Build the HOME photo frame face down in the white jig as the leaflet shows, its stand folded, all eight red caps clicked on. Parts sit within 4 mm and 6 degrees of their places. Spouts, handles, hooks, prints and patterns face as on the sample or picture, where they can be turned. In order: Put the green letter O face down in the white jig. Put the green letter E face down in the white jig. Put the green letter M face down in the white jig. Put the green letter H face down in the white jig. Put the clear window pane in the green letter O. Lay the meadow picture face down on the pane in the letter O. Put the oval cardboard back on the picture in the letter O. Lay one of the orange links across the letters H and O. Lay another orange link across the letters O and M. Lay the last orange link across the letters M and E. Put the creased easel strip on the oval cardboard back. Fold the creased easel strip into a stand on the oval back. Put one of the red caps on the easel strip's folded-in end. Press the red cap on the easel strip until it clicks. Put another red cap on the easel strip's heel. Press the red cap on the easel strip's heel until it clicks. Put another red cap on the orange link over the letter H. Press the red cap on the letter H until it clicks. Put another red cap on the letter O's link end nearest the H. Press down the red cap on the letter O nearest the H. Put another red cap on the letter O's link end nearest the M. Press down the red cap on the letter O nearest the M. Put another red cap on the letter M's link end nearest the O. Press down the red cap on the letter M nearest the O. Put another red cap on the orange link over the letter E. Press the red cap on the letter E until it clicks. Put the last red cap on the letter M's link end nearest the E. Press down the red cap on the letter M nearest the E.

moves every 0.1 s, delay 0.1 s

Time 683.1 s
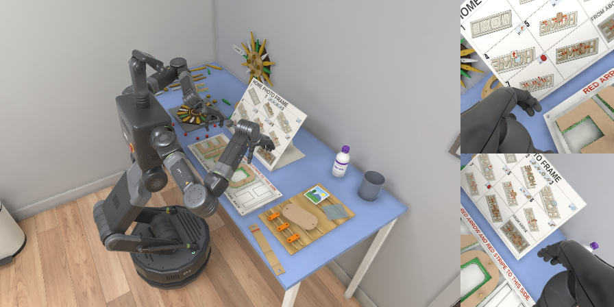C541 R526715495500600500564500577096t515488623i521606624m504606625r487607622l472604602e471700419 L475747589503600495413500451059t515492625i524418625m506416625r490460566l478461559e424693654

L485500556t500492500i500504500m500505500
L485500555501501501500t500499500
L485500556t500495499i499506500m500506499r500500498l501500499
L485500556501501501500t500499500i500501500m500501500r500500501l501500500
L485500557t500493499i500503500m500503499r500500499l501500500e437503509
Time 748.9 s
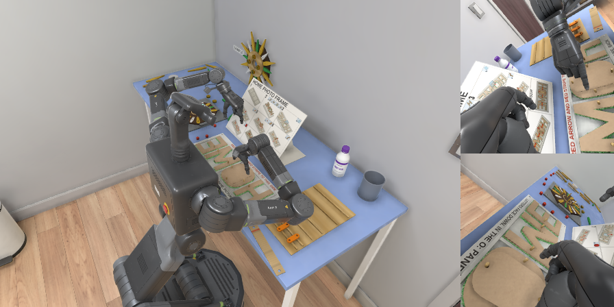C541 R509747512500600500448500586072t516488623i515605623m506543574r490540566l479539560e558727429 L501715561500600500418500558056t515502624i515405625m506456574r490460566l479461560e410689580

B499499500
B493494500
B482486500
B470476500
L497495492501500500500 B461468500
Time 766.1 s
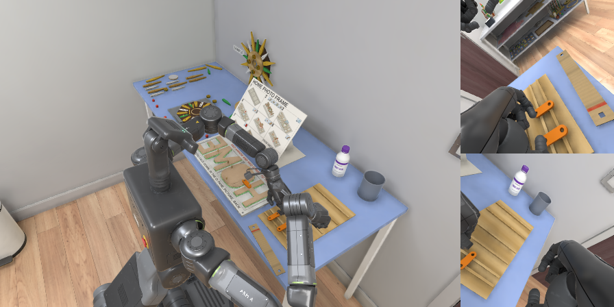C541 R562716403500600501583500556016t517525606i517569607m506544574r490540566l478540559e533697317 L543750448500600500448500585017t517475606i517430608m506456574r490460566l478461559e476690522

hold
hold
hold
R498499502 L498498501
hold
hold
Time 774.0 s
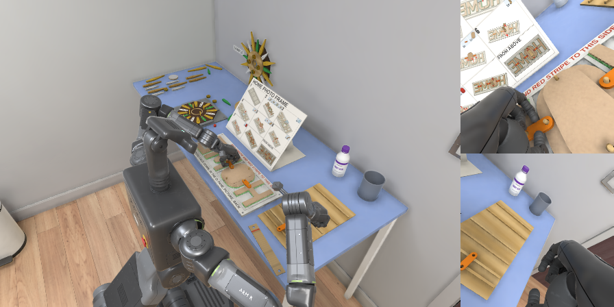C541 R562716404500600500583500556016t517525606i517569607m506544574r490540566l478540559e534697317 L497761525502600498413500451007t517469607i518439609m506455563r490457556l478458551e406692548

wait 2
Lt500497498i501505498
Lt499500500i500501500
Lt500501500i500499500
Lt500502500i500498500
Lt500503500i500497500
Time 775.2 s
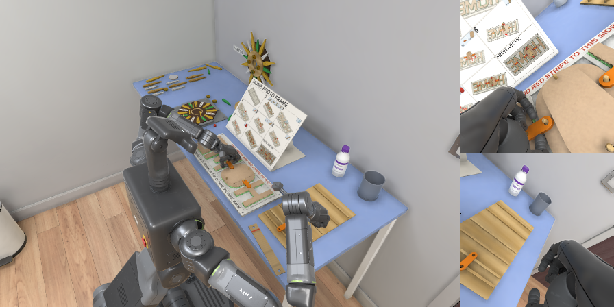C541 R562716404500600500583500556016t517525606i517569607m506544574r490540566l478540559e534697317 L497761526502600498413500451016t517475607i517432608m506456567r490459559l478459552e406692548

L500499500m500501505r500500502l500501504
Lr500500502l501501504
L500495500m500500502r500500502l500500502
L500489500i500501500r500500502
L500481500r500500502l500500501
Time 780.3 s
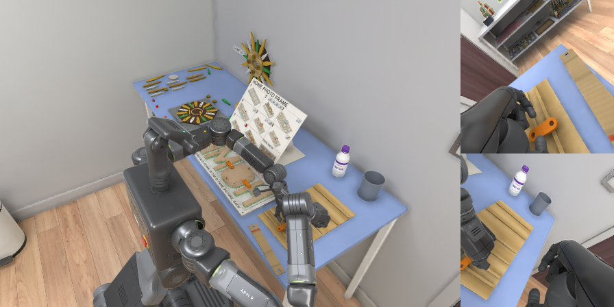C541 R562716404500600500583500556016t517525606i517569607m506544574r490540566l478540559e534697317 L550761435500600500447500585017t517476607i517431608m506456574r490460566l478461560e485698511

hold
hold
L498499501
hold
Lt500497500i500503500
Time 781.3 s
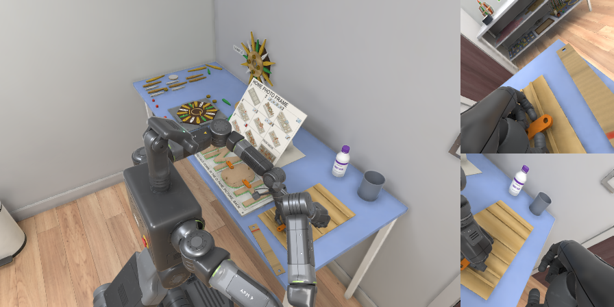C541 R562716404500600500583500556016t517525606i517569607m506544574r490540566l478540559e534697317 L550764435500600500447500585010t517471607i517436608m506456574r490460566l478461560e485699511

Lt501497500i501505500
Lt500500499i500502499
Lt500498498i501504497m500500498r500500498l501499498
Lt500494497i501506496m500500497r500500497
Lm500500497r500500497l501500497
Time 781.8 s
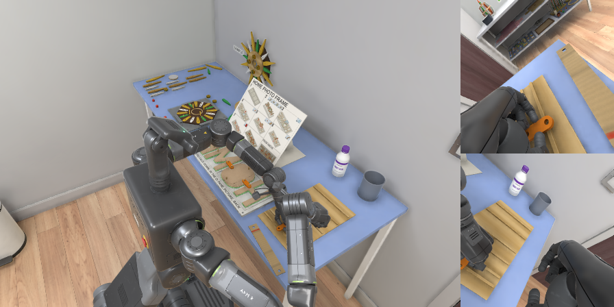C541 R562716404500600500583500556016t517525606i517569607m506544574r490540566l478540559e534697317 L550764435500600500447500585008t517471606i518439608m506456574r490460565l479461559e485699511

Lt501493497i502508497m500500497r500500497l501500497
L499498500m500500497r500500497
L499491500m500500497r500500497l500500498
L499482501m500500497r500500497l500500498
L499471502
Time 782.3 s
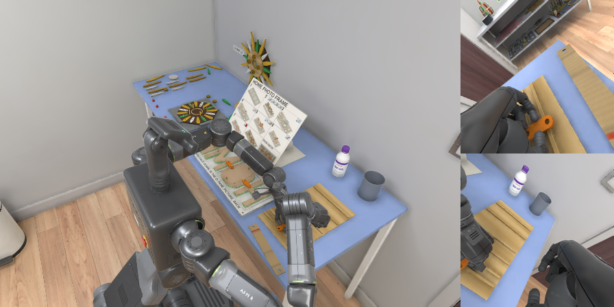C541 R562716404500600500583500556016t517525606i517569607m506544574r490540566l478540559e534697317 L550763435500600500447500585007t518469607i519439609m506456569r490460561l479460555e485698511

L496465504500499500500i500508496m500500497r500499497l500499498
L490463514500495500500e489473512
L483467527500491500500m500500497l500499498
L476477540500486500500
L471488547500484501500m500499498r499499499l500499499
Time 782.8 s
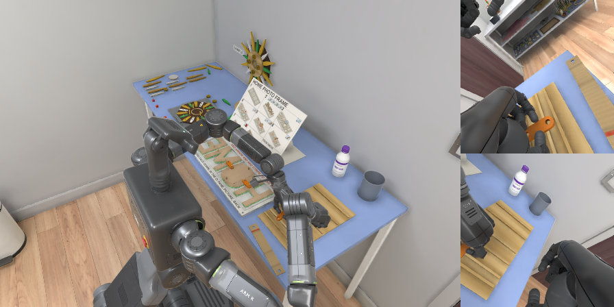C541 R562716404500600500583500556016t517525606i517569607m506544574r490540566l478540559e534697317 L547747441501600500442500582007t518469607i518439609m506456564r490459557l479459552e480688517

L469495550500482501500e459481534
L469498549500482500500e457483531
L469499549500482500500r500498499e455485528
L469499550500482500500e453489526
L470500549500481501500
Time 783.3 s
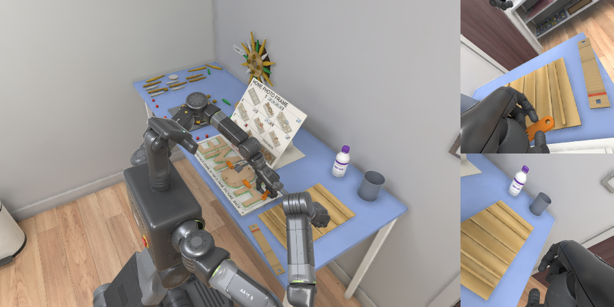C541 R562716404500600501583500556016t517525606i517569607m506544574r490540566l478540559e534697317 L533744465501600500420501560007t518469607i518439609m506455562r490458556l478458551e459679534

L470499550500481501500
L469499550501481501500
L469499550501481500500e448503516
L469500550500480500500e447506513
L470499549500481500500e448510510
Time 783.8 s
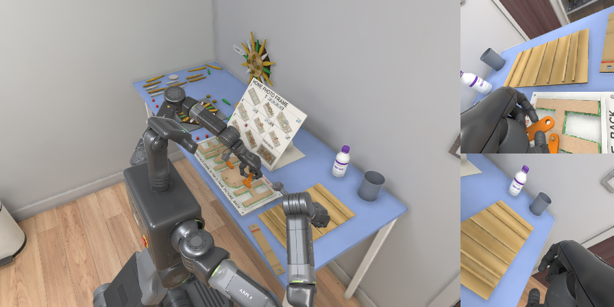C541 R562716404500600500583500556016t517525606i517569607m506544574r490540566l478540559e534697317 L518745490500600500405500531007t518469607i518439609m506455562r490457556l478458551e433679544

L470499549500481501500e449512507
L470499549501481501500e450514504
L470499550501481501500e451516501
L470500550501481500500e451517498
L470500549500481500500e455518495
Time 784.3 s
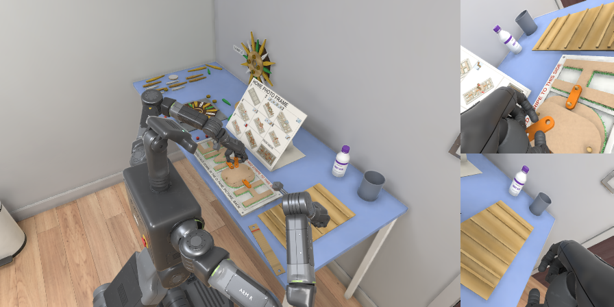C541 R562716404500600500583500556016t517525606i517569607m506544574r490540566l478540559e534697317 L503744515500600500400500497007t518469607i518439609m506455562r490457556l478458551e407685548

L470499549500481500500e458520493
L471499550500482501500e463518491
L471500549501482501500t499494496
L472502547501483501500
R500499500 L474504543501485500500
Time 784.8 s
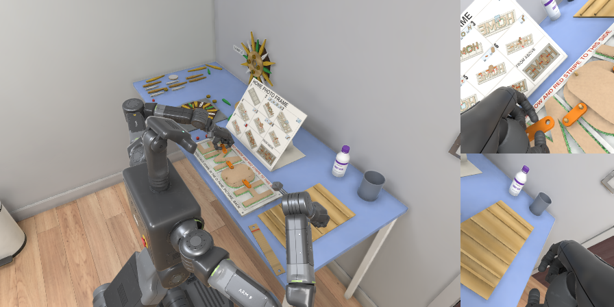C541 R561716404500600500583500556016t517525606i517569607m506544574r490540566l478540559e534698317 L488745540500600500406500466007t518469607i518439609m506455562r490457556l478458551e387695544

L479512536500488500500
L485518525500491500500
L493522514
L498522505
L501514500
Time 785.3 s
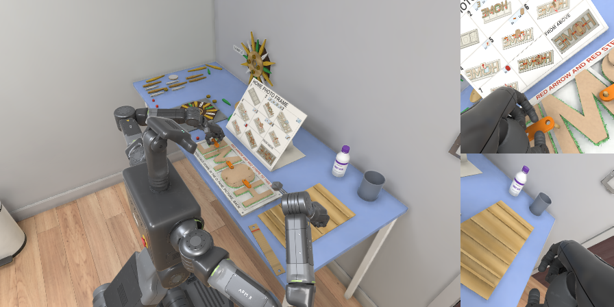C541 R561715404500600500583500556016t517525606i517569607m506544574r490540566l478540559e534698317 L478751556500600500414500448007t518469607i518439609m506455562r490457556l478458551e378701540

hold
hold
hold
L501501500499499500500
L502502500497497499500
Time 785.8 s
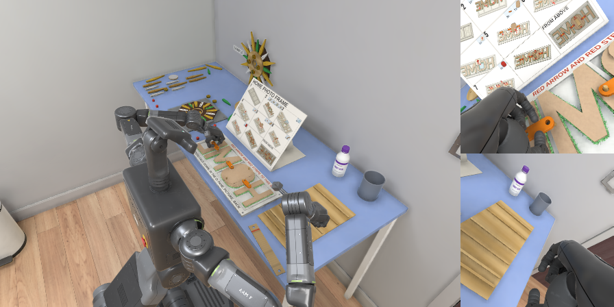C541 R561716404500600500583500556016t517525606i517569607m506544574r490540566l478540559e534698317 L478755556500600500414500448007t518469607i518439609m506455562r490457556l478458551e378701540

L502503500496497498500
L502504500496497498500
L501508500
L500511500
L500511500
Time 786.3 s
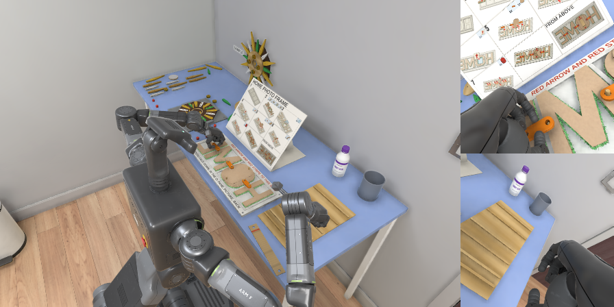C541 R561716404500600500583500556016t517525606i517569607m506544574r490540566l478540559e534698317 L479757556503600495417499445007t518469607i518439609m506455562r490457556l478458551e379701541

L500507500
L500503500
hold
hold
Lt500497499i501505498
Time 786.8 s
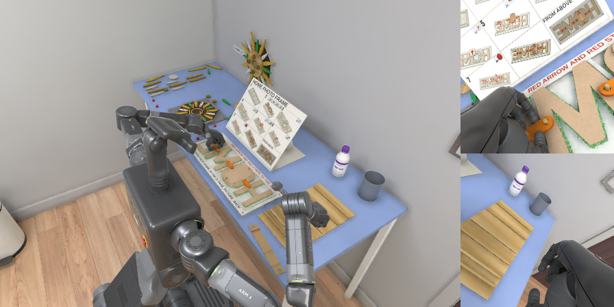C541 R561715404500600500583500556016t517525606i517569607m506544574r490540566l478540559e534697317 L479761556503600495417500445007t518469607i518439609m506455562r490457556l478458551e379701541

Lt500499500i500501500
Lt500501500i500499500
Lt500502500i500498500
Lt500503500i500497500
Lt500503500i500496500
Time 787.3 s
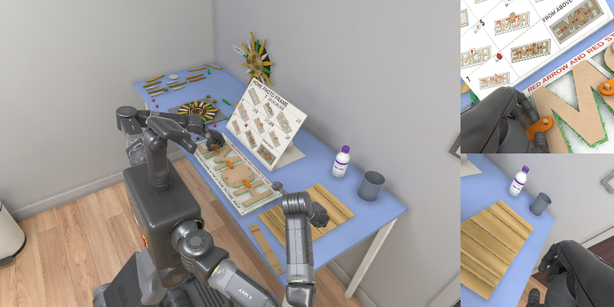C541 R561716404500600500583500556016t517525606i517569607m506544574r490540566l478540559e534698317 L479761556503600495417499445009t518471607i518438609m506455562r490457556l478458551e379701541

L501499500t499505500i499494499m500501505r500502504l501502502
Lt499503499m500501506l501502505
Lm500500506r500502507l500501504
Lm500500506r500500504l500501503
Lm500500505r500500502l500500502
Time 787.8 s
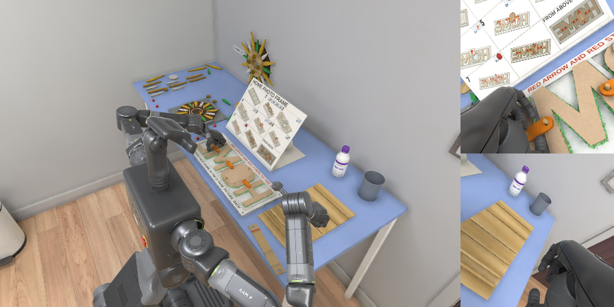C541 R561716404500600500583500556016t517525606i517569607m506544574r490540566l478540559e534698317 L479761556503600495417499445017t517475606i517431608m506456569r490459562l478460555e379701541

Lm500500504r500500502
L500496500m500500502r500500502l501500502
L500489500r500500502
L500481500r500500502l500500502
L500474499
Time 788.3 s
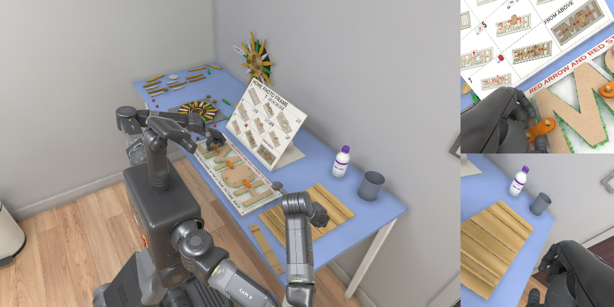C541 R561716404500600500583500556016t517525606i517569607m506544574r490540566l478540559e534698317 L479758556503600495417499445017t517475606i517431608m506456574r490459565l479461558e379701541

L501472499r500501501l500500501
L501473499
L501480500
L500490500
hold
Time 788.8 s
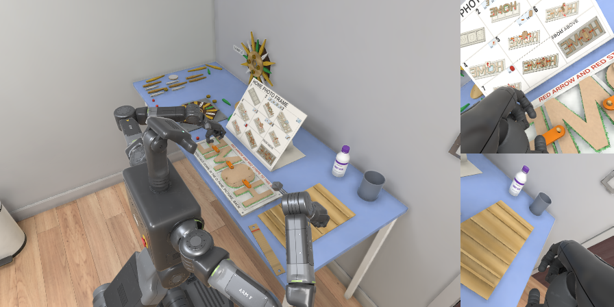C541 R561716404500600500583500556016t517525606i517569607m506544574r490540566l478540559e534697317 L479747556503600495417499445017t517475606i517431608m506456574r490460566l478461559e378701540

hold
R498503499500494500500t500497500i500503500
R496506498500488500500t498492501i499509500
R493509497500482500500t498492501
R492511498500479500500t499495500
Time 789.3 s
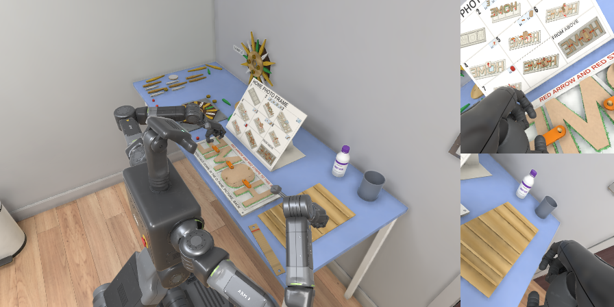C541 R560717404500600500576500565025t516519607i517574607m506544574r490540566l478540559e532698315 L479747556503600495417499445017t517475606i517431608m506456574r490460566l478461559e378701541

R492512498500475500500
R492512497500472500500
R492512497501471500500
R492512498501471500500
R492512498500470500500
